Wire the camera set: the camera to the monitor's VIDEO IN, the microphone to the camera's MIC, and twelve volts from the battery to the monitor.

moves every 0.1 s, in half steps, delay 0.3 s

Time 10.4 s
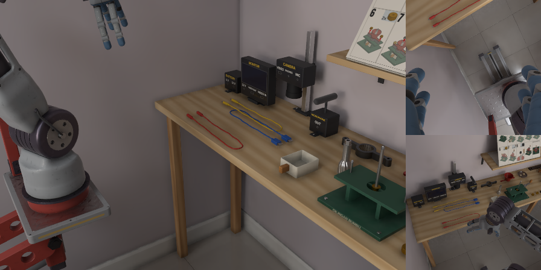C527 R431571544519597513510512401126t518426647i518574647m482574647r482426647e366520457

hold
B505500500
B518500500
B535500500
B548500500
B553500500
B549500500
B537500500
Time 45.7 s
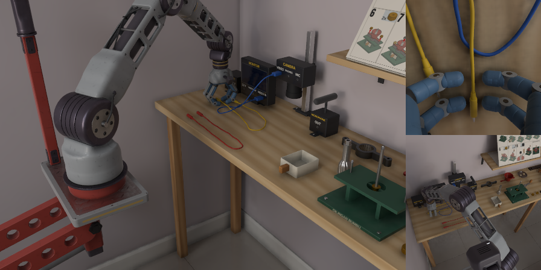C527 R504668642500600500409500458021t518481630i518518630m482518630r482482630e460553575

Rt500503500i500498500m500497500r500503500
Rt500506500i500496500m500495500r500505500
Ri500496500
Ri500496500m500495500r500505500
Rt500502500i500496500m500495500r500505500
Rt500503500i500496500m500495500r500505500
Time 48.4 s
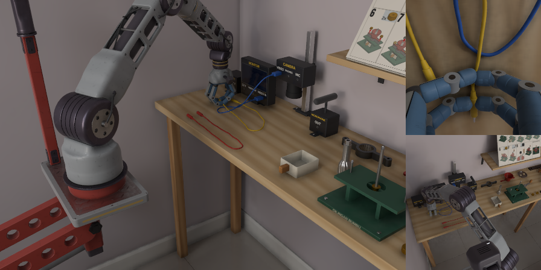C527 R504668642500600500409500458000t522498629i518507630m482509630r482491630e460553575

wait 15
R501472492502500500500
R501442482505500497500
R506414464520508487500
R508412449534516477500
R515412433545524471500
R519426430547530469500
R526436427549534471500
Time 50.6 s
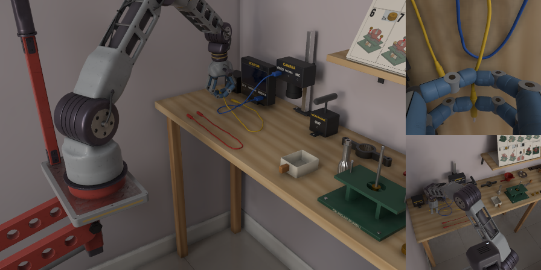C527 R505656637506599509408509461000t522497629i518507630m482509630r482491630e457545569

R530444424547536473500
R538452417544538479500
R544458412541540482500
R554466405536544492500
R559474400529546498500
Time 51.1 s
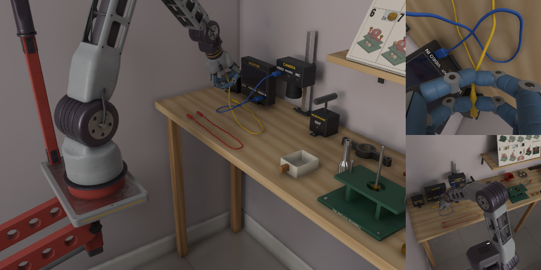C527 R513638620537583541409541498000t522497629i518507630m482509630r482491630e444523542

R563486397521546507500
R565496397518546511500i500461460
R568508402514544514500
R568518404511544520500
R569530408503544529500
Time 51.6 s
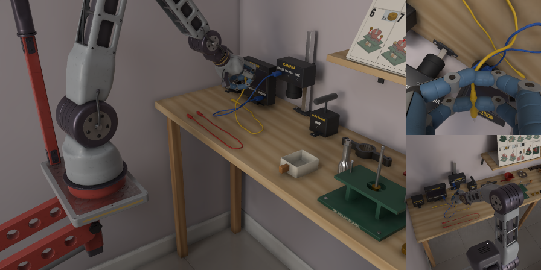C527 R527631595556571544418538543000t522497629i518507630m482509630r482491630e440518528

R568536414496542538500
R565546421491538545500t495525475
R564550427488534551500
R562558441483530554500
R562564453481526556500t495524475
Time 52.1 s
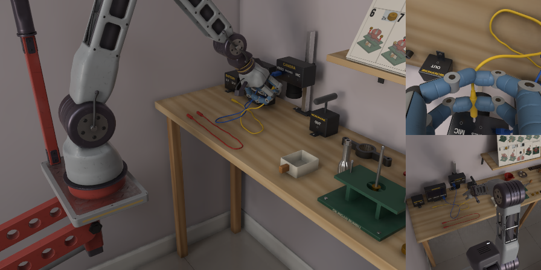C527 R542636575553580528432520571000t522497629i518507630m482509630r482491630e449520525

R563574463479518553500
R565578474480510549500
R554566490487504532500i500461458
R540546502494502515500
R521520507t495526474
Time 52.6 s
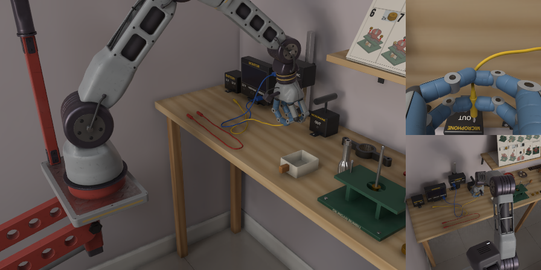C527 R559654559511599504447502585000t522497630i518506631m482509630r482491630e475535528

hold
hold
Rt495525474
R500500500
hold
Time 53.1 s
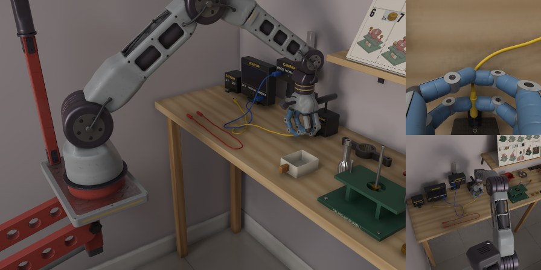C527 R566663559500600499448500586000t523497629i518506631m482509630r482491630e490550532

hold
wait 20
R511500508502498498500
R520500513
R520502513502500498500
R513500508
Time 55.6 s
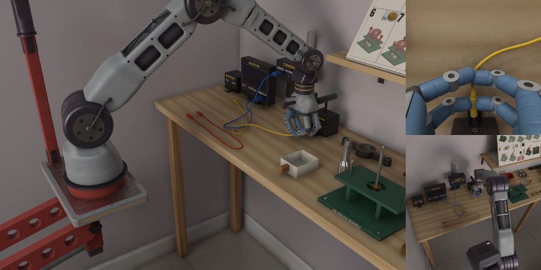C527 R566663559500600500448500586000t523497630i518506631m482509630r482491630e489550532

R509500506
R509500506500500498500
R509500506504500490500
R513496508509500483500r500538462
R517494511511500480500
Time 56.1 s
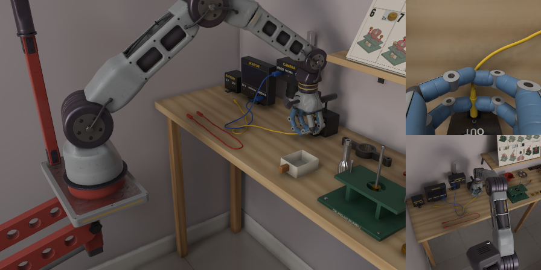C527 R570663561501600501448500585000t523497630i518506631m482509630r482491630e491553533

R518492511511500482500m500464461
R518488513508500487500
R518488513r500538460
R515488510
hold
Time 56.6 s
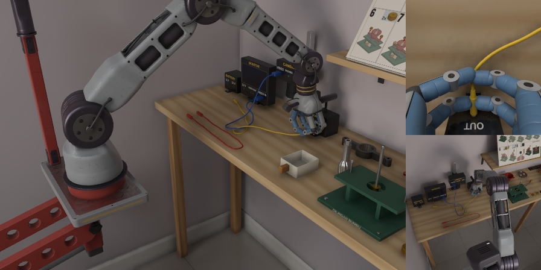C527 R572663563512599507448500586000t523497630i518506631m482509631r482491631e489550532

hold
R509494506
R504496501
R500498500
R500498500
hold
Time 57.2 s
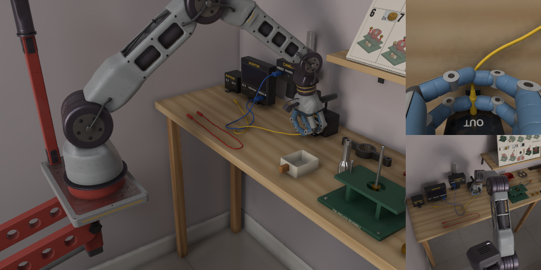C527 R573663563513599508448500586000t523497630i518506631m482508631r482490631e489550532

R502498502
hold
hold
R500500500500500500500
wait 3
Rt495524476i500464463m500465464r500536464
R500500500503500496500t495522479i500466468m500467469r500534469
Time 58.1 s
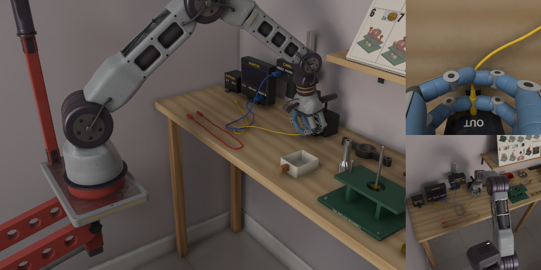C527 R573663563513599508448500586000t523497630i518506631m482509631r482491631e489550532

Rt495521481i500468471m500469472r500532472
R500498500501498496500t496520481i500468471m500470474r500531474
Rt498520481i500469473m500472477r500529477
Rt498518486i500474480m500476483r500525483
Rt498514489i500479486m500481488r500520488
Rt498510492i500484490m500487492r500514492
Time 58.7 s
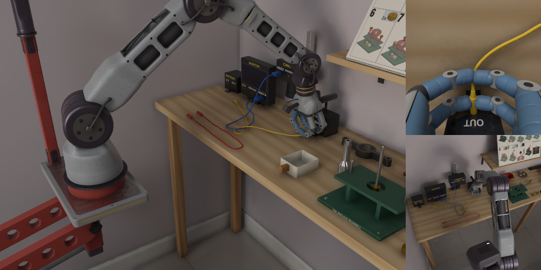C527 R573663563514599509448500585000t520496633i518506633m482509631r482491632e489549531

Rt498508493i500487492m500489494r500512494
R498492500t498507494i500489494m500492495r500509495
R488464498t498506495i500490495m500493496r500508496
R477430502500500498500i500491495
R463398514502498488500t498506495i500492495m500495497r500508496
R452388525503494478500r500503498
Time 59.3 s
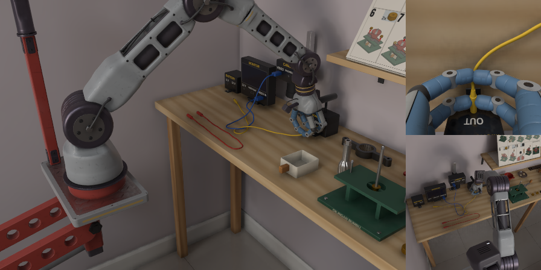C527 R573662563515598509448500585000t520495634i518506634m482509633r482490633e488548531

R451388539509492467500t500499498i500500497m500499500r500501499
R449404551515488460500t500496498i500503497m500503500r500498499
R463436541511490467500t500493498i500506497m500506500r500495499
R483472520507496483500t500491500i500508499m500509500r500492500
Rt500489500i500510500m500511500r500489500
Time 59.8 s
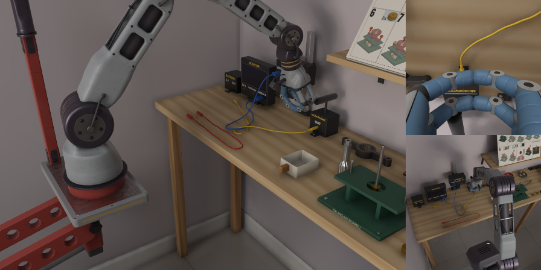C527 R566642567525596511446504584000t518495633i518506634m482506631r482493631e470532529

Rt500491500i500509500m500509500r500490500
Rr500494500
R500500500
hold
R495494503500500498500
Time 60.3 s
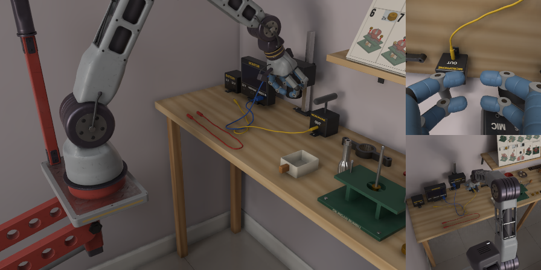C527 R560631573542589520443509582017t518483631i518516631m482516631r482484631e460526527

R482478513503498496500
R467456529506496491500
R458438550511492482500
R454434570517486472500
R450442587517482468500
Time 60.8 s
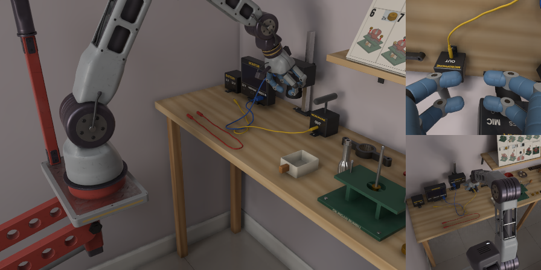C527 R559629574543588520443509582026t518479631i518520631m482520631r482480631e458525527

R446462597515478472500
R443484604511476483500
R443506606506476491500
R440526608500478498500
R439542604495478505500
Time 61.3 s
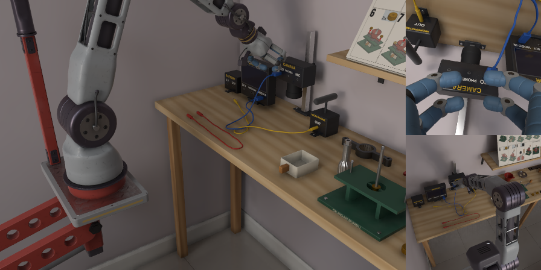C527 R546614595557573538434513574026t518479631i518520631m482520631r482480631e444518526

R442552594485480516500
R446560585476482526500
R452564573466486535500
R460568562461488540500
R465572553457490542500
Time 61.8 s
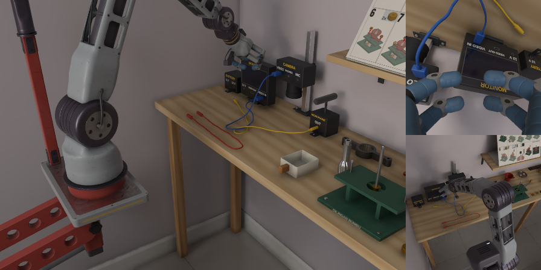C527 R531623621546578544421513560026t518479631i518520631m482520631r482480631e445521536

R470578546455492541500
R475586541456494537500
R481588531462496532500
R487576518478500521500
R495552507491500509500
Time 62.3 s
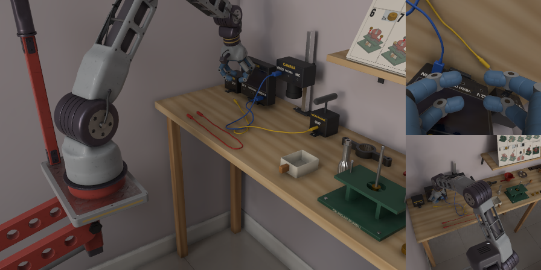C527 R521640634516597518413505550026t518479631i518520631m482520631r482480631e456536557

R498526502
hold
hold
hold
R502506498500484500500t500502500r500501500
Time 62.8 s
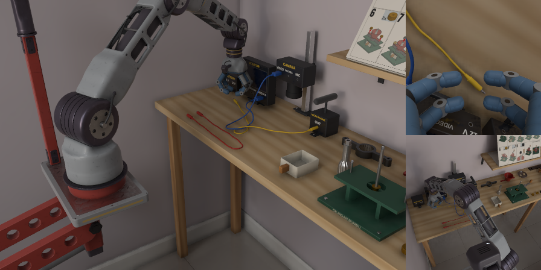C527 R517656638500600499412500548026t518479631i518520631m482520631r482480631e464552571

R503512494500466500500t500505498i500496498m500496498r500505498
R506518491500446500500t500502500i500499500m500499500r500502500
R508518489502438500500t500503499i500496499m500496499r500504499
R507524493500450500500t500499501i500500501m500500501r500499501
R503526494500470500500
R500528498501486496500
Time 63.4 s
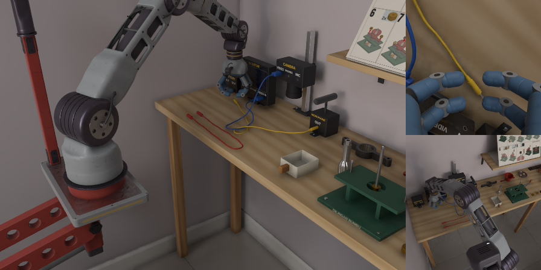C527 R518658637500600500404500529020t518482630i518518630m482518630r482483630e465552570

R500526498501496494500
R500524500499500494500
R500518500
R500512500
R500508500
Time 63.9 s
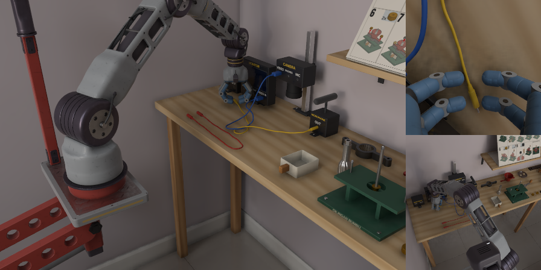C527 R519665635502600500400502503021t518482631i518518631m482518631r482482631e466554571

hold
R500502500
hold
Rm500501500
Rt500502500i500498500m500499500r500502500
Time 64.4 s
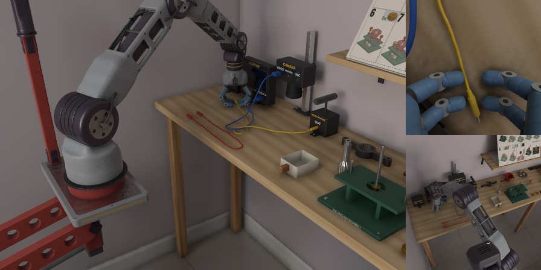C527 R519668635504600500400504503021t518482631i518518631m482518630r482482631e466555572

Rt500505500i500495500m500495500r500505500
Rr500505500
Rt500504500i500495500m500495500r500505500
Rt500503500i500495500m500495500r500505500
Rt500503500i500495500m500495500r500505500
Rt500503500i500495500m500500501r500503500
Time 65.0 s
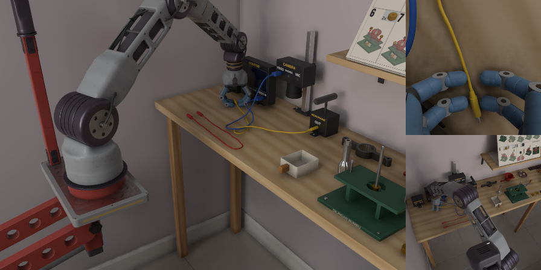C527 R519668635503600500400504503014t518485631i518515630m482516630r482485631e466555572

Rt500504500i500495500m500501500r500500499
Rt500504500i500495500r500500499
Rt500504500i500495500
Rt500504500i500495500
Rt500500499i500494500
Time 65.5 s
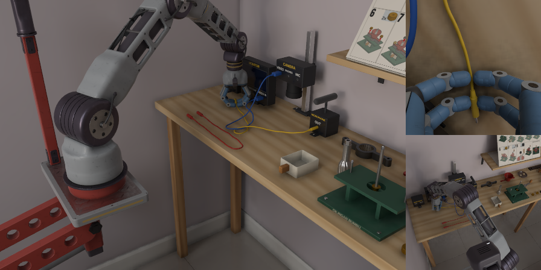C527 R519668635504600500400504503002t518490631i518508630m482512631r482489631e466555572

Rt500510492i500483488m500484491r500516490
Rt500521483i500471473m500471477r500530476
Rt500528474i500465458m500465465r500535464
hold
Rt500527474i500464458m500465466r500535465
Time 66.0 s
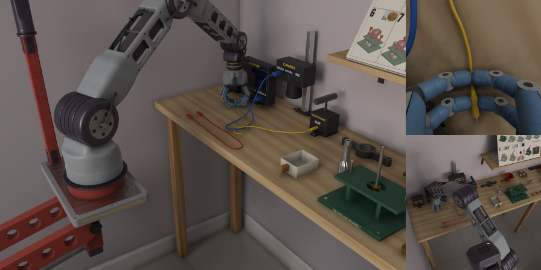C527 R519668635504600499400504503000t518491631i518505632m482511630r482490630e466555572

hold
Rt500527473i500463458
Rr500536465
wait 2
R501474496502500498500t500528473i500463457r500536464
R502444490507500497500
R504414476520506487500m500464465
R505408466534512477500t500528472i500462456
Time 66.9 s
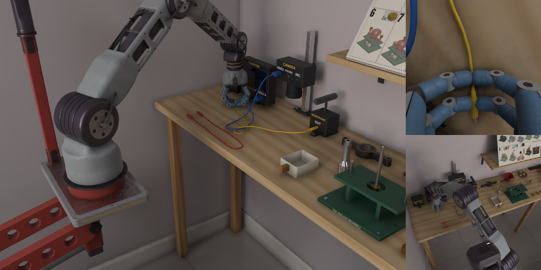C527 R519668635504600499400504503000t518492631i518505632m482510629r482491630e466555572

R509404457545518469500
R512414453548520467500
R516420448550524467500
R521426447549528469500
R526428439545532473500
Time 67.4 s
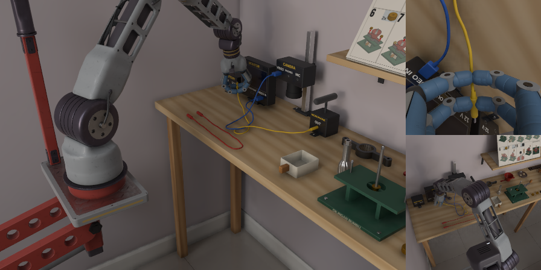C527 R520648630518596520402516512000t518493632i518505632m482510629r482491630e457536557

R529428432540534480500
R535430421532536493500
R542438414523540506500
R547452408515542519500
R547468406506544527500
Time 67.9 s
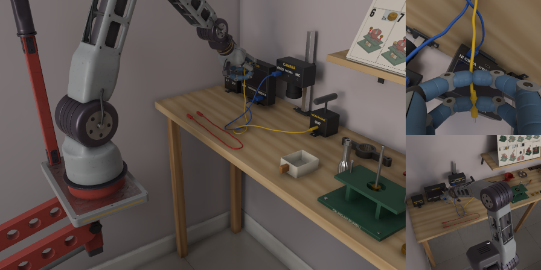C527 R527628616548574546415527545000t518493632i518505632m482509629r482491630e444521536

R546486414494540538500
R543502424482536548500
R540516440475530557500
R536522451468524560500
R538534464466518561500
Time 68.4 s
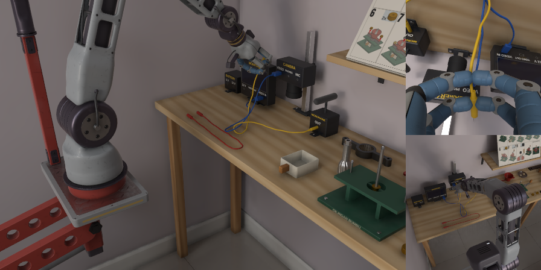C527 R538617593551579536434509575000t518493632i518505632m482509629r482491630e440517525

R543542474467512557500
R544542491477506541500
R538530504488502522500
R521514507495500507500
hold
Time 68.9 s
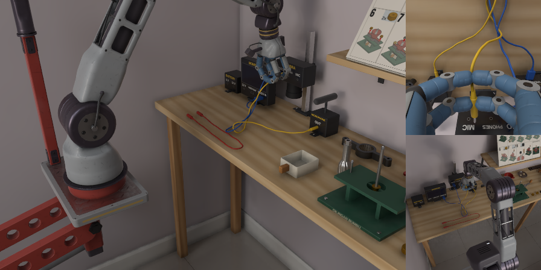C527 R546623581514599508448500585000t518493632i518505632m482509629r482491630e463529534

hold
hold
R500500500
R502500500
R511500508
R520502513
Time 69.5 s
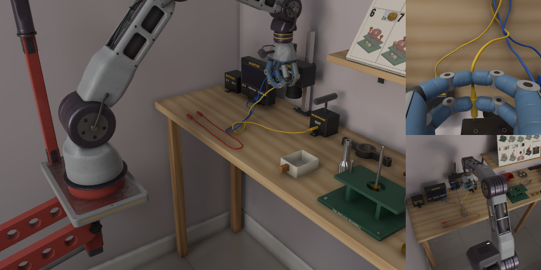C527 R552629581500600499449500586000t518493632i518505632m482509629r482491630e472537538

R520502513502498498500
R513500508
R509498506
R509502506
R511500506
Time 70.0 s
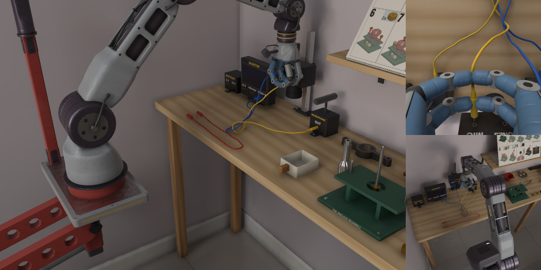C527 R555629583500600500449500586000t518493632i518505632m482509629r482491630e475539539

R513498508m500464464r500537463
R515498510
R517498511
R517498511500500500500
R515498510
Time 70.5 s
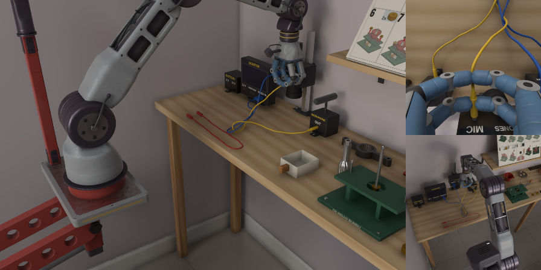C527 R557629585500600500449500586000t518493632i518505632m482509630r482491630e477541540

R513498508
hold
hold
R508498503
R502498500
R500498498
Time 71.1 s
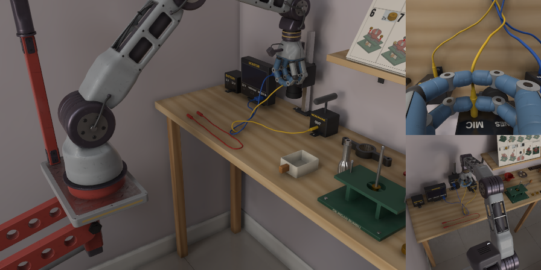C527 R559629585499600500449500586000t518493632i518505632m482509630r482491630e478543541

hold
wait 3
Rt500526475i500464461m500466468r500534467
Rt500513487i500479480m500479484r500521484
Rt500497496i500502495m500499497r500500497
Rt500490499i500512498m500507500r500492500
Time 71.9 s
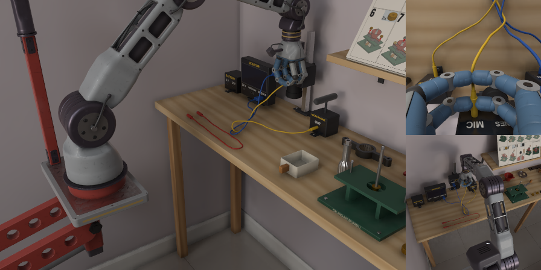C527 R559629585500600500448500586000t518493632i518505632m482510630r482492630e478542541

Rt500490500i500513500m500508501r500490501
Ri500511502m500508502r500491502
Rt500498501i500504501m500503501r500496501
Rr500500501
Rt500501500i500499500m500499500r500501500
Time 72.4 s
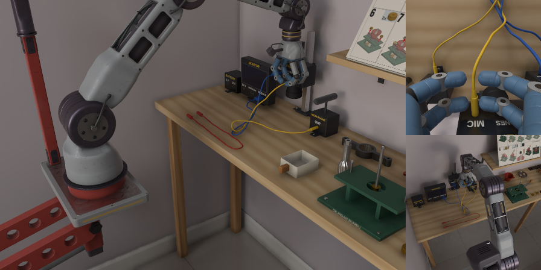C527 R559629585500600500449500586016t518483630i518516630m482516630r482484630e478542541

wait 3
R484478497501500496500
R470458497506496489500
R455458503515488468500
R450484508524478451500
R441500515528468442500
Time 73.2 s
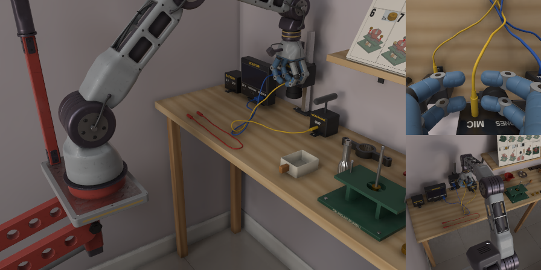C527 R558628585501600500449500586018t518483630i518517630m482517631r482482631e477541540

R443512517524464439500
R438520522520460440500
R431524525513458441500
R421530528504454450500
R412532532494450461500
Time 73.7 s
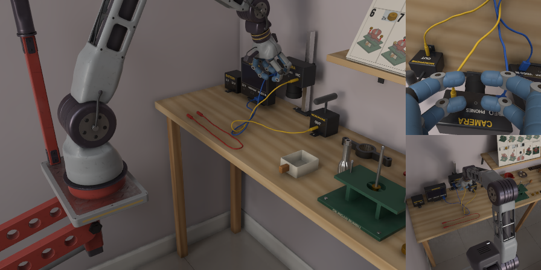C527 R546623588537590522434509574018t518483630i518517630m482517631r482482631e452522530

R408536534485450469500
R405536537477450476500
R403540537472450487500
R405540535466450497500
R412540532460454510500
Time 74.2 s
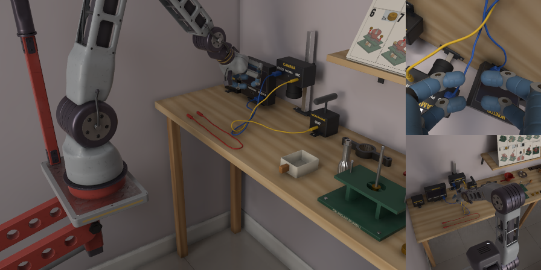C527 R527630596555571544418538543018t518483630i518517630m482517631r482482631e439518527

R418538531452458521500
R427538529448462532500
R431538525445468538500
R440544521447476542500
R449550518449484540500
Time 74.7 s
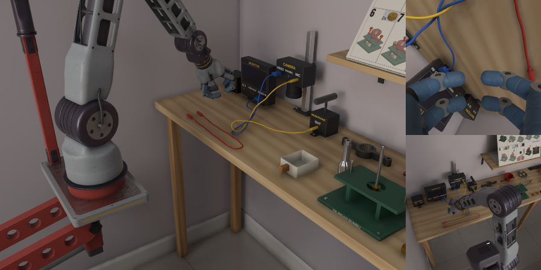C527 R503640603537584539410543493018t518483630i518517630m482517631r482482631e436518531

R465552515463492531500
R483548507481498515500
R494530501495500505500
R498512500500500502500
hold
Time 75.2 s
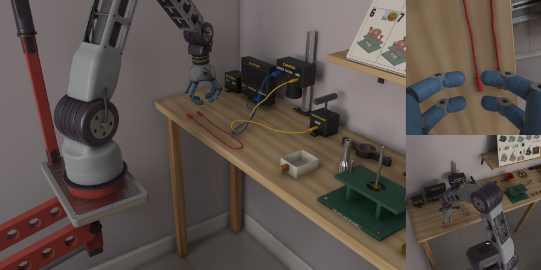C527 R489651607504600505407506465018t518483630i518517630m482517631r482482631e444526548

hold
R498512502499510504500t500498500i500502500m500502500r500498500
R496526501497518508500t500497500i500503500
R494534501496520510500i500502500
R494532501497518508500t500499500
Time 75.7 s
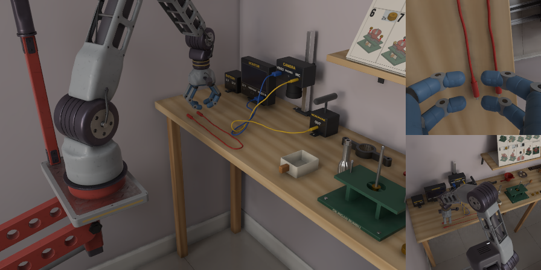C527 R487656608500600500406500465018t518483630i518517630m482517631r482482631e446528551

R496530501499512506500
R500528500
R500522500
R500516500
R500510500
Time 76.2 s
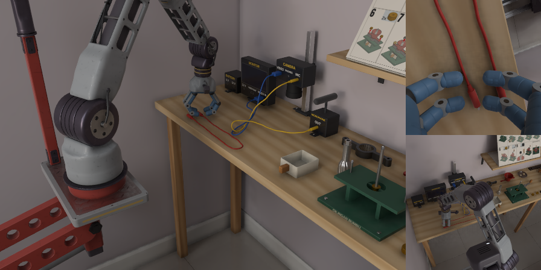C527 R485664608493600498403493479023t518480630i518519631m482519631r482481631e450532556

R500508500
hold
Rm500501500
hold
hold
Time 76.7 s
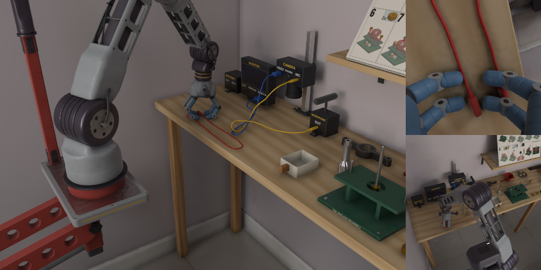C527 R486667608493600499403493478023t518480630i518519631m482519630r482481631e452534558

Rt500504500i500497500m500497501r500504500
Rt500505500i500495500m500496501r500505500
Rm500496501r500505500
Rt500503500i500495500m500495500r500505500
Rt500503500i500495500m500495500r500505500
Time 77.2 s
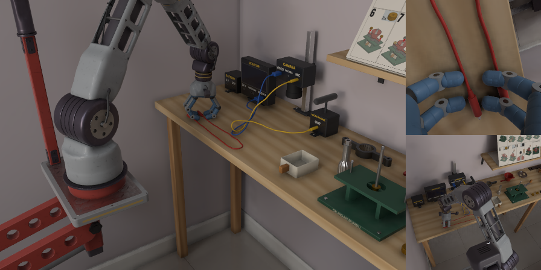C527 R486667608493600499403493479021t518481630i518519630m482518630r482481631e452534558

Rt500503500i500495500m500495500r500505500
Rt500503500i500495500m500501500r500500499
Rt500504500i500495500r500499500
Rt500504500i500495500
Rt500504500i500495500
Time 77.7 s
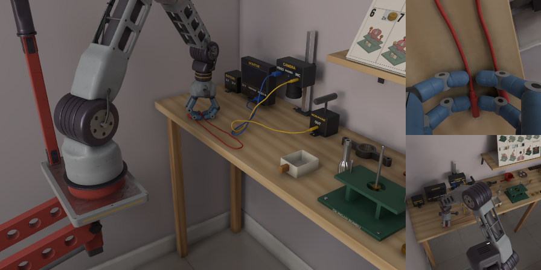C527 R486667608493600499403493479007t518488630i518510631m482512631r482488631e452534558

Rt500504500i500495500
Rt500504500i500494499
Rt500505496i500491494m500492496r500508496
Rt500516487i500475479m500476484r500524483
Rt500524477i500465463m500467470r500534469
